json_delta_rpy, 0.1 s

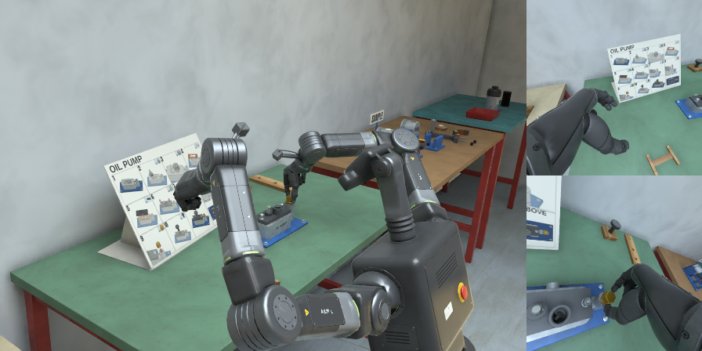R 573 -210 94, -1 0 -100, 81 -59 -1, 17, tips 15 24 125, 15 68 125, 7 45 65, -10 42 57, -22 41 52. L 457 331 260, 8 -50 -86, -99 -17 0, 70, tips 15 -4 125, 24 -89 126, 6 -89 126, -10 -40 66, -22 -39 60. Base. Camera -258 1145 714, 54 -77 -33, -81 -58 5

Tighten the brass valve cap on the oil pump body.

{"right": {"position": {"x": 0.7, "y": 0.0, "z": -0.6}, "rotation": {"roll": 0.1, "pitch": -0.1, "yaw": 11.3}, "grip": 0.20, "middle": {"middle_x": 0.0, "middle_y": 0.6, "middle_z": 2.2}, "ring": {"ring_x": 0.1, "ring_y": 0.3, "ring_z": -1.2}, "little": {"little_x": -0.2, "little_y": 0.4, "little_z": -1.4}}}
